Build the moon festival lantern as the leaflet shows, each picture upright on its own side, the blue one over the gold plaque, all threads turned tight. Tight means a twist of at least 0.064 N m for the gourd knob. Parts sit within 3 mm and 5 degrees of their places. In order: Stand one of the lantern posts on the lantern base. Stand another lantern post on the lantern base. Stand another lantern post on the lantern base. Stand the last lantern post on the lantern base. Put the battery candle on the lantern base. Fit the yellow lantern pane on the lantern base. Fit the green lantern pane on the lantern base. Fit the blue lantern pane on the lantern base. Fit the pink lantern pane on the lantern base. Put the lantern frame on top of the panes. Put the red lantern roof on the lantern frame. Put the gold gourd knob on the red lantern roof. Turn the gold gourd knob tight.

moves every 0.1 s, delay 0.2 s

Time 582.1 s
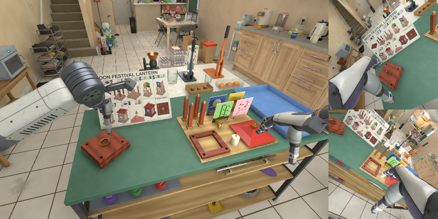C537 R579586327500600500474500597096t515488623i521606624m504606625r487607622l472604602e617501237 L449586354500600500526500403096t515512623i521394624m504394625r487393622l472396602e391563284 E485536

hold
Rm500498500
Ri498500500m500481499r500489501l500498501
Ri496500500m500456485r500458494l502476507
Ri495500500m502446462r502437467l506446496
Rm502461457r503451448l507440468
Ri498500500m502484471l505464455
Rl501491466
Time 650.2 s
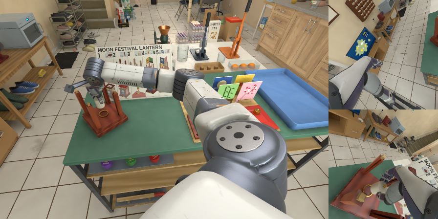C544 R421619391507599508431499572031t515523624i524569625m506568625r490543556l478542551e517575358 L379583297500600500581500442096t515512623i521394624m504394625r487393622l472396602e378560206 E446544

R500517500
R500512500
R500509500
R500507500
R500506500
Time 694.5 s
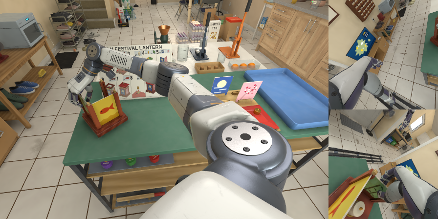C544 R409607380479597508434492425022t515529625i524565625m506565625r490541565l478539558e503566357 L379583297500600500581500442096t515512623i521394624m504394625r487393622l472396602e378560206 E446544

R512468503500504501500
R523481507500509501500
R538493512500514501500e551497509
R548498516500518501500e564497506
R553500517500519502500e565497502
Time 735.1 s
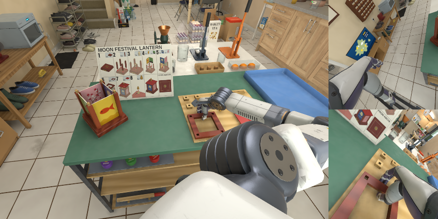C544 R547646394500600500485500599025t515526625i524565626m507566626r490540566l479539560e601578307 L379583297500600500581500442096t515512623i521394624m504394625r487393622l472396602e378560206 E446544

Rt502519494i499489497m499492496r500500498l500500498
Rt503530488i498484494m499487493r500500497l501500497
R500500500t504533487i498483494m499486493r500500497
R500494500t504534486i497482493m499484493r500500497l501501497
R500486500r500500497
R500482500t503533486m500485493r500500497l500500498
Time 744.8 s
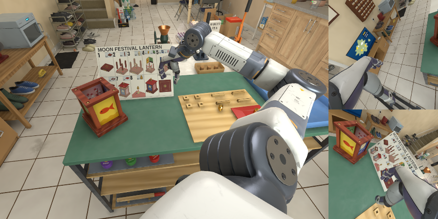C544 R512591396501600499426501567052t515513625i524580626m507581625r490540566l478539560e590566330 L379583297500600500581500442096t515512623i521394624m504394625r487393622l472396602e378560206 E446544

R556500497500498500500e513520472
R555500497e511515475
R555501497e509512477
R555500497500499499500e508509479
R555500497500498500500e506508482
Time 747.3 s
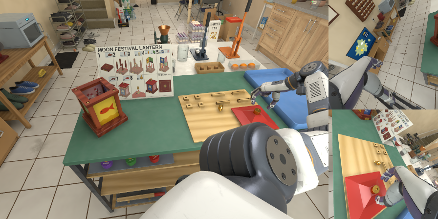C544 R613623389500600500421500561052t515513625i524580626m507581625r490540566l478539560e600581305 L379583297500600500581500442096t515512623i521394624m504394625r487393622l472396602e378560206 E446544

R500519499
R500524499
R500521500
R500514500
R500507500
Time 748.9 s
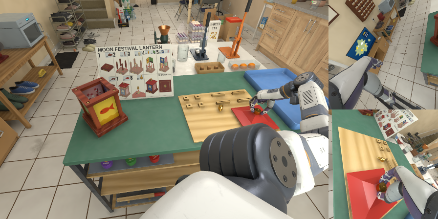C544 R613634389500600500421500561024t515526624i524564626m506566625r490540565l478539559e598585305 L379583297500600500581500442096t515512623i521394624m504394625r487393622l472396602e378560206 E446544

R500492500m500492497r500500497l501501497
R500485500t502519494i499489497m500492497r500500497
R500481500t502518495r500500497l501501498
R500482500r500500497l500500498
R499488500
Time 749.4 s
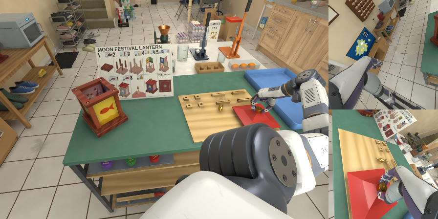C544 R613629389500600500421500561022t515527624i524564626m506565625r490540561l479540555e599583305 L379583297500600500581500442096t515512623i521394624m504394625r487393622l472396602e378560206 E446544

Rr500501497l500500498
hold
hold
R492495500500499500500r499501499l500501499
R482490500500498500500
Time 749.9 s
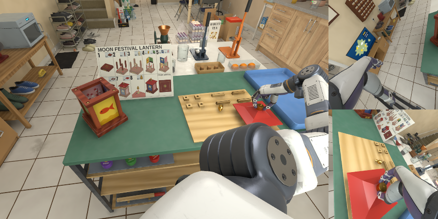C544 R613626389500600500421500561022t515527624i525564626m506565625r490541557l479540552e599582305 L379583297500600500581500442096t515512623i521394624m504394625r487393622l472396602e378560206 E446544

R468483500500497500500
R457477500500496500500r500501499l500501499
R450474500500495500500
R449474500500495501500e498504500
R449474500499495501500e497503504
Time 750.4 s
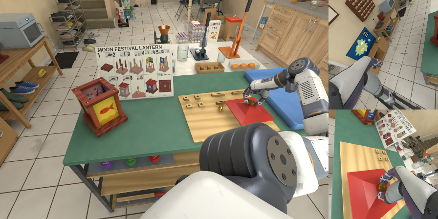C544 R595617389501600500417500556022t515527624i525563626m506565625r490542556l478542551e600584301 L379583297500600500581500442096t515512623i521394624m504394625r487393622l472396602e378560206 E446544

R448473500499495501500
R448474500500495500500
R448473500500495500500
R449473500500496501500
R448473500500496501500e494494520
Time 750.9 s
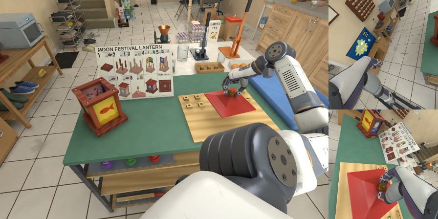C544 R565601389501600500412501547022t515527624i525563626m506565625r490542556l478542551e599583305 L379583297500600500581500442096t515512623i521394624m504394625r487393622l472396602e378560206 E446544

R449474500500495501500e492493523
R449474501500495500500e492488525
R449474501500495500500e491485527
R448476500500495501500e489485528
R446481500500495501500
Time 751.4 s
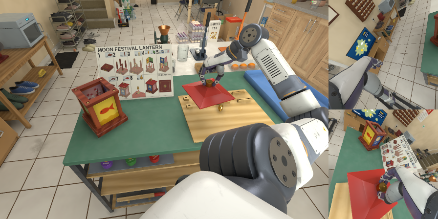C544 R540589390501600500408501540022t515527624i525563626m506565625r490542556l478542551e595577318 L379583297500600500581500442096t515512623i521394624m504394625r487393622l472396602e378560206 E446544

R445488500500495500500
R445494500500495500500
R445497500500495501500
R445499500500495501500e481480526
R444500500501495501500
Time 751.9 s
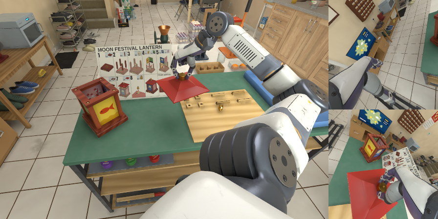C544 R510584390500600500405501531022t515527624i525563626m506565625r490542556l478542551e588565333 L379583297500600500581500442096t515512623i521394624m504394625r487393622l472396602e378560206 E446544

R444499500501495501500
R445499500500495500500
R444499501500495500500
R444499501500495501500
R445499501501495501500
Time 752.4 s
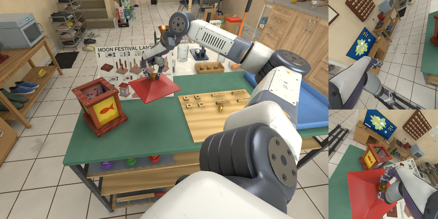C544 R480584390501600499402501522022t515527624i525563626m506565625r490542556l478542551e573550348 L379583297500600500581500442096t515512623i521394624m504394625r487393622l472396602e378560206 E446544

R445499501501495501500
R444499500501495501500t501518495i497489497r500501500e455475516
R445498500500495501500e452476513
R445498501500495501500
R445499501501495500500
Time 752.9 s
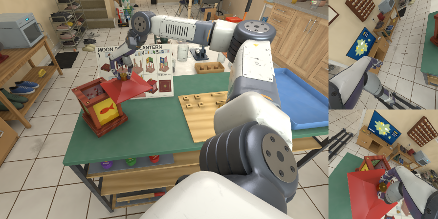C544 R450584390500600500401500512022t515527624i524564626m506565625r490543556l478542551e549536357 L379583297500600500581500442096t515512623i521394624m504394625r487393622l472396602e378560206 E446544

R446499501501495500500
R450499500501496501500
R462502500500497501500
R476503500500498501500e475499499
R490502501
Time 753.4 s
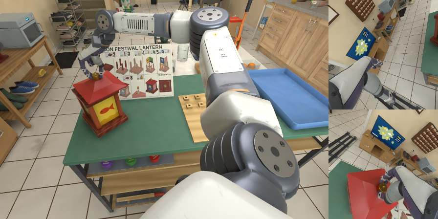C544 R422585390500600499400500503022t514527624i523564626m506565625r490543556l478542551e523533360 L379583297500600500581500442096t515512623i521394624m504394625r487393622l472396602e378560206 E446544

hold
hold
hold
hold
R500500500500499500500
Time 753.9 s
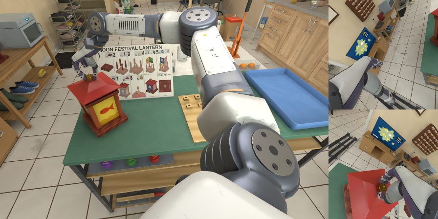C544 R420585390499600500400499503022t514527624i523564626m506565625r490543556l478542551e519533360 L379583297500600500581500442096t515512623i521394624m504394625r487393622l472396602e378560206 E446544

R501502500499499500500
R501503500
R500503500
R500504499
R500506499
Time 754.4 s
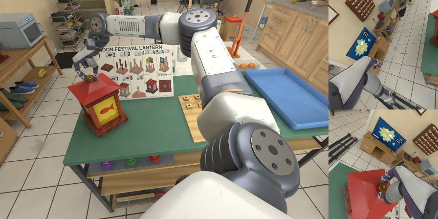C544 R420587391499600499400499502022t514527624i523564626m506565625r490543556l478542551e519534360 L379583297500600500581500442096t515512623i521394624m504394625r487393622l472396602e378560206 E446544

R500505500
R500503500
hold
hold
hold
hold
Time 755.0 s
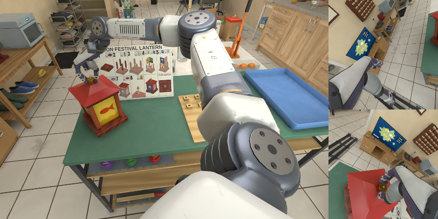C544 R420589391499600499400499502023t514527624i524563626m506565625r490543556l478542551e519535360 L379583297500600500581500442096t515512623i521394624m504394625r487393622l472396602e378560206 E446544

R500501500t501514496i499491497m500494498
Rt500505499i500497499m500498499
Rt500499500i500501500m500501500
Rt500497500i499503500m500503500
Rt500495500i499505500m500505500
Rt501488500i500515499m500513500r500498503l500498504
Rt501492500i500512499m500509500r500497504l500499503
Rt501496500i501507500r500498506l501498506
Ri500501500l501499504
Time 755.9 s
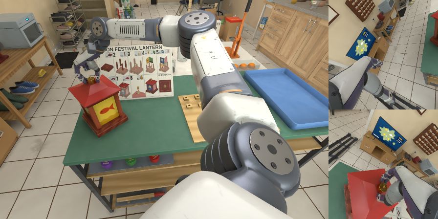C544 R420589391500600499400500502047t515516624i523578625m506577625r490540560l478540554e519535360 L379583297500600500581500442096t515512623i521394624m504394625r487393622l472396602e378560206 E446544

Ri500499500l500500503
R500498500i500499500r500500502l500500502
R501489500r500500502
R500479500r500500502
R500474500r500500502l501500501
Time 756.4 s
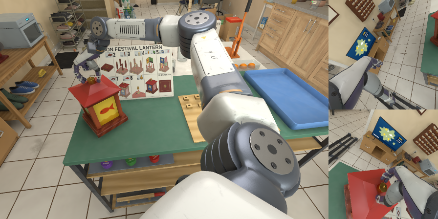C544 R421587390499600499400499502047t515516624i523577625m506577625r490540564l478539558e520534360 L379583297500600500581500442096t515512623i521394624m504394625r487393622l472396602e378560206 E446544

R500476499
R500485500
hold
hold
R500500500
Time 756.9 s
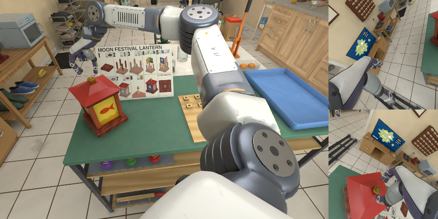C544 R421578391499600499400500502047t515516624i524577625m506577625r490540566l479539559e519531360 L379583297500600500581500442096t515512623i521394624m504394625r487393622l472396602e378560206 E446544

Re500497499
Rt500497501i500504501m500495499
Rt500489502i497514502m499483489
Rt500479500i495519500m499471471
Rt500477498i494520498m500475461
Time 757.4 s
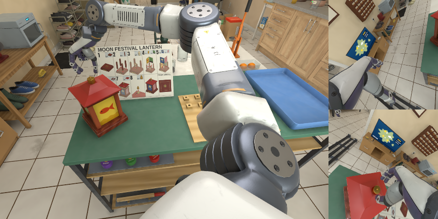C544 R421578391499600499400499502050t515511626i523584627m506570621r490540566l479539559e519530360 L379583297500600500581500442096t515512623i521394624m504394625r487393622l472396602e378560206 E446544

Rt500484497i494514497m501486464
Rt500492498m501495483
Rm501498493
Rm500500497
hold
